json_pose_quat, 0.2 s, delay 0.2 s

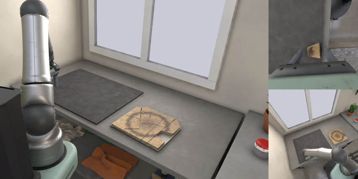R 494 241 55, 0 0 -100, -94 34 0, 75. Base. Camera -553 -440 685, 87 17 -46, 22 -97 6
{"arm": {"position": [0.494, 0.241, 0.055], "rotation": [0.001, -0.575, 0.818, 0.000], "gripper": 0.075}, "base": [0.000, 0.000, 0.000]}

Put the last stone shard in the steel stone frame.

{"arm": {"position": [0.494, 0.241, 0.034], "gripper": 0.063}}
